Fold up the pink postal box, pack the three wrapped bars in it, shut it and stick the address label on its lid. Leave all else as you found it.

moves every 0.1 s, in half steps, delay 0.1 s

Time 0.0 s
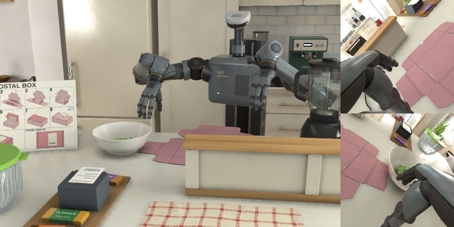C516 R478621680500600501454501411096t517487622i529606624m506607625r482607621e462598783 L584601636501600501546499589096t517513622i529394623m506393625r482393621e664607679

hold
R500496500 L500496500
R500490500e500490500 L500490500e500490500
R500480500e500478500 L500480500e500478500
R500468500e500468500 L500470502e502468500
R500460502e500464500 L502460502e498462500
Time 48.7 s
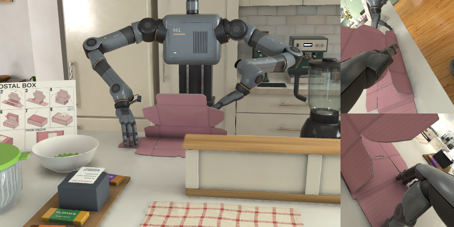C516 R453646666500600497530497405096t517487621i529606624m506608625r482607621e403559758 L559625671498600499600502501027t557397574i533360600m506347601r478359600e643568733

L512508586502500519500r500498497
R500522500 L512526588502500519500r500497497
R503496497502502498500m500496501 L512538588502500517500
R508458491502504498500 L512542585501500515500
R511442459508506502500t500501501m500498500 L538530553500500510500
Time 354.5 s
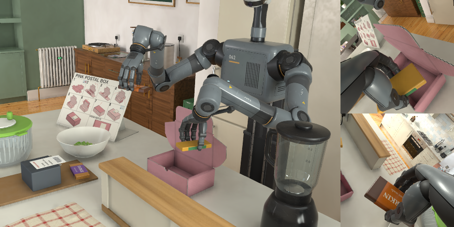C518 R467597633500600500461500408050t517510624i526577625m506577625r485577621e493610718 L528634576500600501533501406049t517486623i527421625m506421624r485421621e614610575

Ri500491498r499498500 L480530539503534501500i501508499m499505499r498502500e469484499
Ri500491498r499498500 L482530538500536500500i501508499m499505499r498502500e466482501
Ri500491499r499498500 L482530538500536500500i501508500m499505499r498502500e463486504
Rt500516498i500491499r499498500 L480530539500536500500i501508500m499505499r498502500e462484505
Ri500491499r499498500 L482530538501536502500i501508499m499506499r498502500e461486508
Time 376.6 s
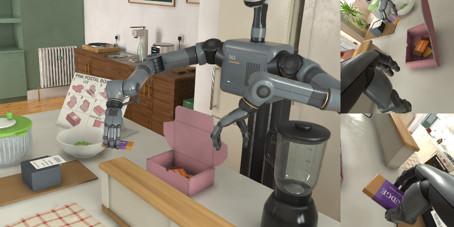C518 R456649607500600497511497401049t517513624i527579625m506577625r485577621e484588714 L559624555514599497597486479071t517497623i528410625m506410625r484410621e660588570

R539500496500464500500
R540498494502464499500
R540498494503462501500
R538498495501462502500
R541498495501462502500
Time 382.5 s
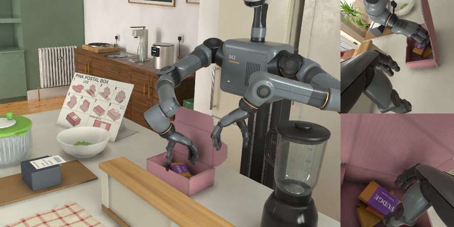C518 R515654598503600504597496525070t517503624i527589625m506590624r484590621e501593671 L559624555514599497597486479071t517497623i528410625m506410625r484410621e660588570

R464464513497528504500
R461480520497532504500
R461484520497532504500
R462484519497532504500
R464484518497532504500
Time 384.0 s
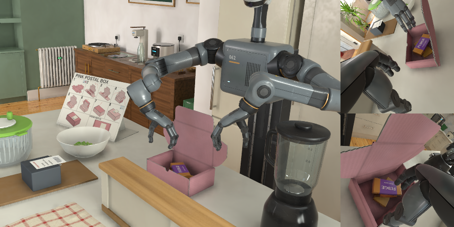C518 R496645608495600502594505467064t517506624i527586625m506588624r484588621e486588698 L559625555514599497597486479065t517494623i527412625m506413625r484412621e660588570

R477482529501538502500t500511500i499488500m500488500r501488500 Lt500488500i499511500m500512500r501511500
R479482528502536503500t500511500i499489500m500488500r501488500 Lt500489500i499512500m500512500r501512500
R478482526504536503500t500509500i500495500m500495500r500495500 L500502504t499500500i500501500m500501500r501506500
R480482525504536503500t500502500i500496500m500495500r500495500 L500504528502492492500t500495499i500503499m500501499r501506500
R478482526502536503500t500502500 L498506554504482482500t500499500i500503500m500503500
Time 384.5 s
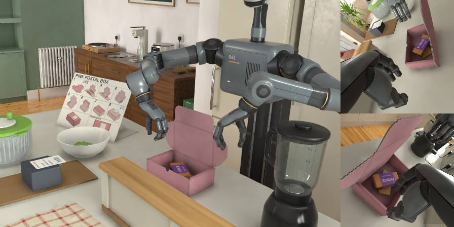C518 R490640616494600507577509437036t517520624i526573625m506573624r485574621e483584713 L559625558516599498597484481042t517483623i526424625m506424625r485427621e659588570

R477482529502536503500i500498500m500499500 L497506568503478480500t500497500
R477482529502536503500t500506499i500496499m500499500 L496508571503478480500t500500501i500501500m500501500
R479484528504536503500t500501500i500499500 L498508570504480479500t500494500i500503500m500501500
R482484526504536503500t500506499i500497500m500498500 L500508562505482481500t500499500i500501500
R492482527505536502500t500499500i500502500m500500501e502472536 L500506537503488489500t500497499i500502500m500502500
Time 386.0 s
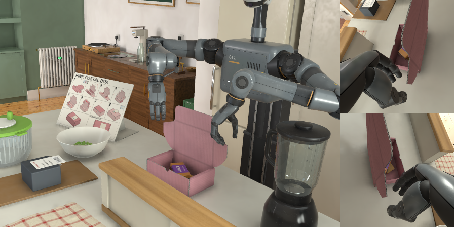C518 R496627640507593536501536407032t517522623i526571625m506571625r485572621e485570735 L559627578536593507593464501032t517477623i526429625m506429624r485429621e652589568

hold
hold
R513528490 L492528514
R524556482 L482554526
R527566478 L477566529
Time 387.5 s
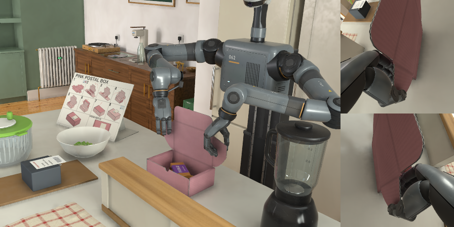C518 R502642635505594533510533406024t517526623i525567625m506566625r486566621e484579730 L553641584534594506594467491022t517473624i525434625m506434624r486435621e648597569

R493498492490476494500i500496500m500495500r501494500 L493498492506526510500t500501500i500501500m500505500r501506500
R486498487487468493500t500498500i500495500m500495500r501494500 L488498486507532512500m500505500r500505500
R483500482486466492500i500501500m500495500r501494500 L483500482510534513500m500505500r500505500
R482500480487466489500t499498500m500495500r501494500 L481500483511534515500m500505500r500505500
R484502475487466489500m500495500r501494500 L475502484511534515500m500505500r500505500
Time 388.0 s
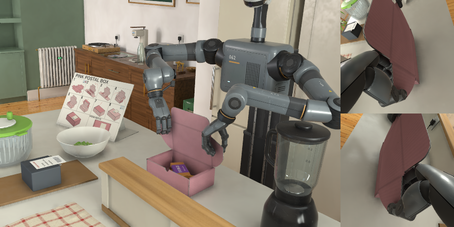C518 R499642631505597524539520410020t518525624i525565625m506559625r487556621e484579729 L549641581524597505590480462020t518474624i525434625m506442625r487444621e647598569

R485504469486466487500m500495500r500495499 L469502485512534514500m500505500r500505500
R491506464488466486500m500495500 L465504490514532513500m500505500
R495506459489468488500t499506499i500498499m500500499r500502500 L459506496513530511500t499493499i500503499m500500499r500499500
R504506459489470488500t500513498i500495499m500499499 L459508505512530509500t500487497i500506498m500500498
R513504461491472489500t501519496i499492498m500499498r500503500 L461506513512528509500t500481495i499509497m500501498
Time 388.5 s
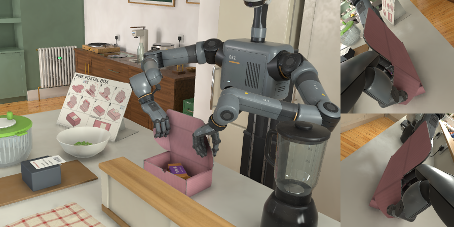C518 R497643621511598515566504425018t517524624i525564624m506554624r487554621e484586717 L539643579515598511576496436016t518475624i525437624m506446624r487446621e636603569

R514504472495484491500t501519495i499493498m500497498 L471504514507518505500t501482495
R513502482500494496500t501517496i500494499m500496499r500499500 L482502512503506501500m500502500
Li500502500m500502500r500501500
Rr500498500 L498500505i500502500
Rt501510497i500497499m500495499r500497500 L499500503t501491498m500503499r500502500
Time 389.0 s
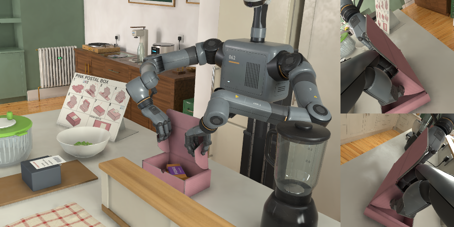C518 R499644617514598514572499430001t518536622i524556623m506552624r487554621e484588711 L535643581514598514571500429002t518464621i524445622m506448623r487446621e630604570

Ri500497499r500497500 Li500502500m500504499r500502500
R502502499t501511496m500494498 L498502501501500497500t501490497
R500504500505502497500t501512496i500498500r500497499 L497504502504500495500t501489497i500502500m500505499r500503499
R496508500509502492500t501513496 L492508502509500491500t501488497i500502500
R494512501514502488500 L488512502513500486500r500503499
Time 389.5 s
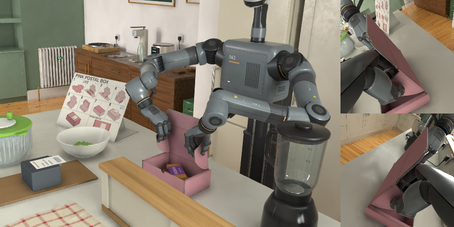C518 R498644616518597518571500430000t517536622i524552622m506550624r487551621e484589710 L534644581518597518570500429000t517465623i524447622m506449624r487447621e627604570

R493516504515504485500 L486518503515502485500t501487496r500502499
R492518507516504484500t502512496 L487522505515502482500
R492520507518502483500m500495498 L487522510515502482500
R492522507518502483500 L487524510515502482500t502487496
R493522508518504483500 L489524509515502482500
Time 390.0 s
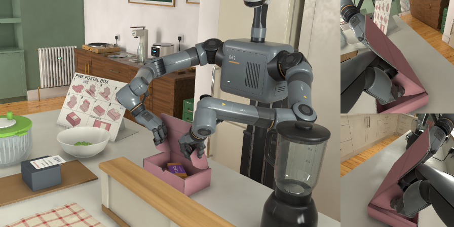C518 R496648618532590530570499428000t517536622i524553622m506551624r487551621e486591702 L531647581531590530569501427000t517465623i524448622m506449624r487447621e615604571

R495522507517504486500m500494497 L489524509515502482500
R495520507515502487500t502512496 L489524509514500483500
R495518507514502488500 L490522510512500484500r500502499
R498516508512502489500 L494518510508502486500
R500510504r500500501 L498512508
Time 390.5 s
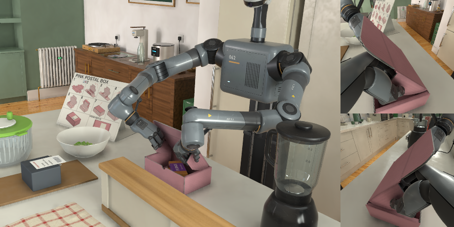C518 R495652620544580540568499426000t517536622i524553622m506551624r487551621e489594695 L529652583544580540567501426000t517465623i524448622m506449624r487447621e604604575

L498506505501498497500m500504498
Rr500499500 Lt503486496
Rr500497499
Rr500498499
Lt502490497m500503498r500501500
Rt502512496m500493496 Lt500496499m500501499
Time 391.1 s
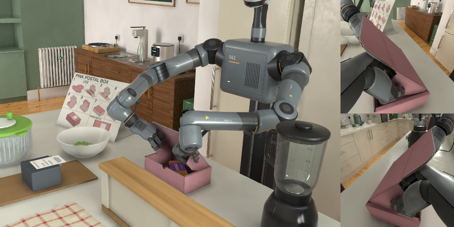C518 R495653620545580540568499427000t517536622i524553622m506551624r487550622e489595695 L529652583544580541567501426001t517466623i524448622m506449624r487446621e603604575

Lt500501500i500499500m500499500r500499500
Lt500501500i500498500m500499500r500499500
Lt500501499i500497500m500498500r500497500
Lt500501499i500497500m500497500r500497500
Lt500504500i501493501m500492500r499493500
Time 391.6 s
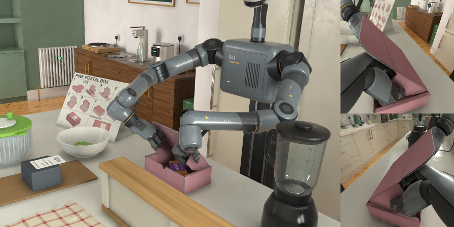C518 R495653620545580540568499427000t518536622i524553622m506550624r487550621e489595695 L529652584544580541568500426007t517470623i524445622m506447624r487444622e603604575

Rt502512496 Lt500510500i501487502m500484500r499488499
Lt500511500i501488502r499490499
Rr500499500 Lt500509500i501491502m500490501r499491500
Lt500502501
Lt500496500i500498500r500497500
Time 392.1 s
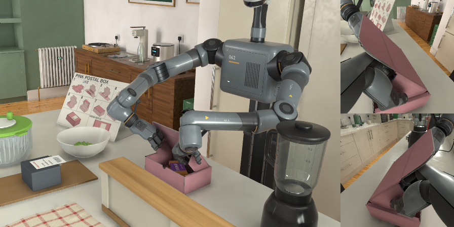C518 R495653620545580540568499427000t518536622i524553622m506550624r487550622e489595695 L529653584544580541568500426034t517482624i525431625m506431625r485431621e603605575

Lt500495500i500499500m500499500
Rm500492496r500500499 Lt500496500i500499500
L500500496498500501500
L494492481492490507500
L485484465487480514500
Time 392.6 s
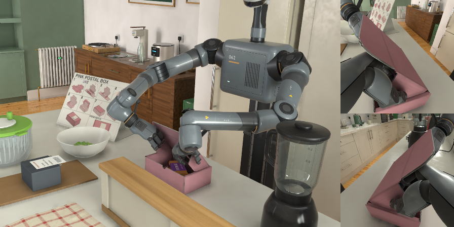C518 R495653620545580540568499427000t518536622i524553622m506550624r487551621e489595695 L528652582542582540570499429030t517477624i526430625m506430625r485430621e604604575

L485482456484476516500
L485482456482474517500e540490482
L493480456482474517500
L510476456482474517500
L526474456483474519500
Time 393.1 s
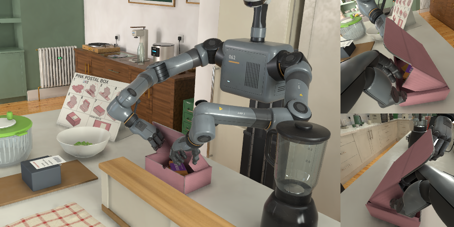C518 R495653620545580540568499427000t518536622i524553622m506550624r487551621e489594695 L525647570519593532585501447030t517477624i526430625m506430625r485430621e617602570

Rt502512496m500491494 L537472459483476519500
L544470468482482517500
L548468483479488516500
Ri500501500m500492495r500498499 L548468512477504513500
L547470543479520507500
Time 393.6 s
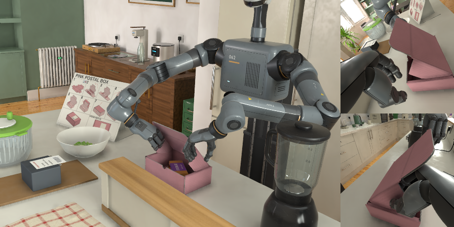C518 R495653620545580540568499427000t518536622i524553622m506550624r487551621e489594695 L536638564500599515590506457030t517477624i526430625m506430625r485430621e641600569

L544472558480526502500
Rt502511497i500499500r500499500 L534478566481528499500e533476498
L513494577486524499500
L491508590489520497500
L474518593493514495500
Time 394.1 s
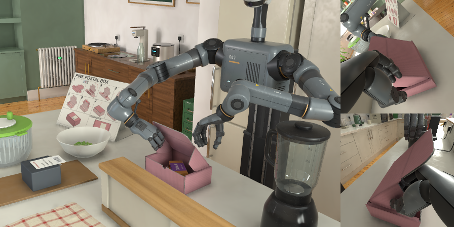C518 R495653620544580541568499427000t518536623i524553622m506550624r487550621e489594695 L541635585502600498577497437030t517477624i526430625m506430625r485430621e646597569

L467526585497510495500
L476536555
L487542521500502500500
L496530505
hold
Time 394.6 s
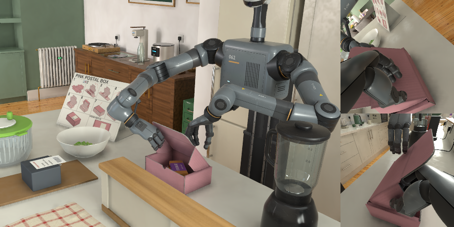C518 R495653620544580541568500427000t518537623i524553622m506551624r487551621e489595695 L536643596503600496575495434030t517477624i526430625m506430625r485431620e638603570

Lr500498501
hold
Rt501508497m500493496 Lr500497501
Rt500503499m500498499r500499500 Lr500497502
Rt500499500i500501500m500501500r500501500 Lr500496502
Rt500499500i500502500m500501500r500502500
Rt500498500i500503500m500502500r500503500
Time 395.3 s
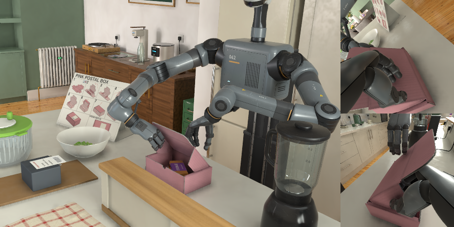C518 R495653620544580541568500426001t518535623i524554622m506552624r487551621e489595695 L536643596503600496575495434030t517477624i526430625m506430625r485431621e639603570

Rt500498500i500503500m500502500r500503500 Lr500496501
Rt500494500i501507501m500507500r499507500
Rt500488501i501513502m500516500r499516500
Rt500483501i502519502m500521500r498521500
Ri501516501m500517500r499515500
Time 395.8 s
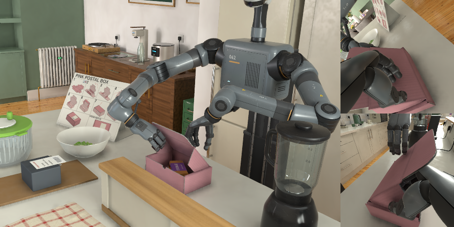C518 R495653620544580541568500426026t518524623i525567624m506567624r486567621e489595695 L537643596503600496575495434030t517477624i526430625m506430625r485430621e639603570

Rt499492500m500511500r499511500 Lr500496501
hold
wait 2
Lr500495500
hold
R496498497498502501500
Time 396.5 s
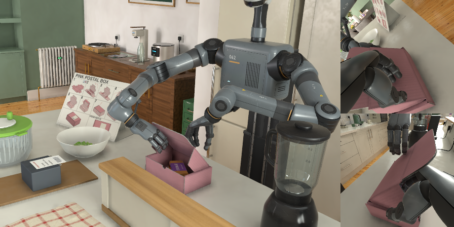C518 R495653620544580541568500426044t517516623i526577624m506577624r485578621e489595695 L537644596503600496575495434030t517477624i526430625m506430625r485430621e639603570

R481492490493512508500e490486515
R463486484488522516500 Lr500496501
R455484481486526519500
R456484483486526519500
R457480497483526519500 Lr500497502
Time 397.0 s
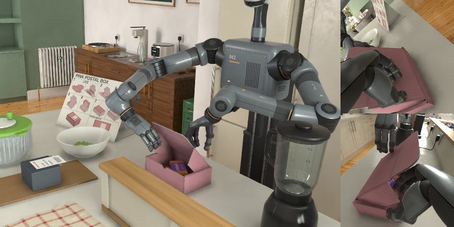C518 R486650616539589524553500415044t517516623i526577624m506577624r485578621e486591702 L537644596503600497575495434030t517477624i526430625m506430625r485428621e639603570

R457478513483526519500 Lr500498502
R457474529484526520500
R459472537484526520500 L498504497
R457474533485518522500e499470576 L491514489499502498500r500499500
R459478521486506524500e500472548 L484526479
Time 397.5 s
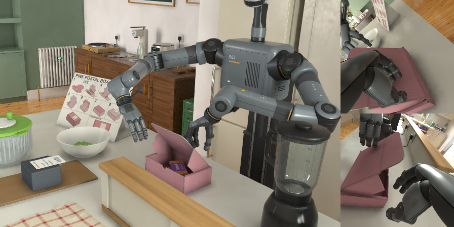C518 R474643622523597503532495406044t517516623i526577624m506578624r485578621e484585724 L536644595503600496575495434030t517477624i526430625m506430625r485429622e638603570

R466486496490490524500 L479534475
R473496476497476523500 L479540475
R477500467500470521500 L481540478
R485502465502472520500 L486540483r500501500
R513508454501482513500 L488540486
